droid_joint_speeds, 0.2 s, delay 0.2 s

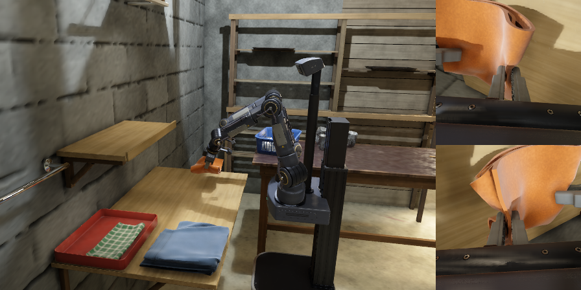R joints -52 35 -52 101 45 42 -19, 520 -56 145, 33 41 -85, 0 90 43, 9. L joints -51 34 -49 101 42 41 -16, 519 50 144, 33 -40 -85, 1 91 -43, 9. Torso joints 418. Base. Camera 172 1816 770, 15 -95 -27, -99 -17 2

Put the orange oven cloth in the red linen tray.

[-0.06, 0.11, 0.03, -0.11, -0.01, -0.02, 0.14, 0.96, 0.15, -0.04, 0.01, -0.05, -0.03, 0.08, -0.10, 0.95, 0.000, 0.000, 0.000, 0.00]
